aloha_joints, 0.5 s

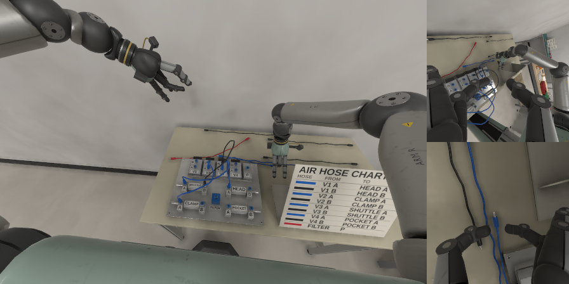R joints 96 22 -132 73 -68 14 -32, 580 -292 911, -11 -23 -97, -98 16 8, 22, tips 0 -21 129, 23 100 131, 0 19 130, -23 102 129. L joints 138 60 -125 107 -32 41 -123, 563 152 1323, 21 -76 -61, -39 -64 67, 29, tips 0 24 145, 23 -101 130, 0 -22 147, -23 -102 129. Torso joints 831. Base. Head 6 49. Camera 133 9 1554, 65 7 -76, 10 -99 0
[2.411, 1.040, -2.176, 1.871, -0.555, 0.714, -2.141, 0.23, 0.000, 0.024, 0.145, 0.023, -0.101, 0.130, 0.000, -0.022, 0.147, -0.023, -0.102, 0.129, 1.683, 0.388, -2.303, 1.267, -1.187, 0.237, -0.554, 0.18, 0.000, -0.021, 0.129, 0.023, 0.100, 0.131, 0.000, 0.019, 0.130, -0.023, 0.102, 0.129, 0.831, 0.000, 0.000, 0.000, 0.101, 0.859]

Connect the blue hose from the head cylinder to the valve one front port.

[2.411, 1.040, -2.175, 1.871, -0.555, 0.714, -2.140, 0.23, 0.000, 0.024, 0.145, 0.023, -0.103, 0.129, 0.000, -0.023, 0.147, -0.023, -0.103, 0.130, 1.559, 0.373, -2.250, 1.176, -1.164, 0.146, -0.667, 0.18, 0.000, -0.021, 0.129, 0.023, 0.104, 0.128, 0.000, 0.018, 0.131, -0.023, 0.102, 0.129, 0.831, 0.000, 0.000, 0.000, 0.102, 0.856]
